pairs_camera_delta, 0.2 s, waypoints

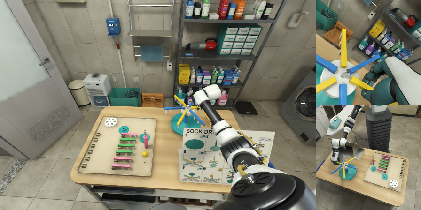R 256 13 894, 1 74 67, 6 -67 74, 6, tips 14 35 124, 23 56 126, 6 56 125, -10 43 56, -22 42 51. Base. Head -30 42. Camera 790, 0 -74 -67

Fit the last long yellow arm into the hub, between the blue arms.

position x=+0 y=+2 z=+3 grip=-6 thumb thumb_x=+3 thumb_y=+24 thumb_z=-9 index index_x=-2 index_y=-13 index_z=-5 middle middle_x=-1 middle_y=-12 middle_z=-6 ring ring_x=+0 ring_y=+0 ring_z=+0 little little_x=+0 little_y=+0 little_z=+0 | base forward=+0 left=+0 turn_left=+0.0
